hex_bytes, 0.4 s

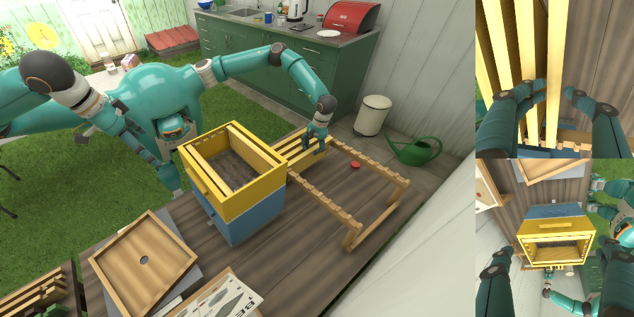R -267 343 412, 30 93 21, -57 0 82, 126, tips 0 -75 146, 12 74 146, -12 74 147. L 275 663 705, -6 100 7, 57 9 -82, 28, tips 0 23 146, 12 -22 147, -12 -22 147. Base. Camera 1528, -6 70 71, 100 8 0

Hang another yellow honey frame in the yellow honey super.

800800800800800800000800800800800800800800800800802840872800800800DD88007C27FE8008347F58008447FC800800800
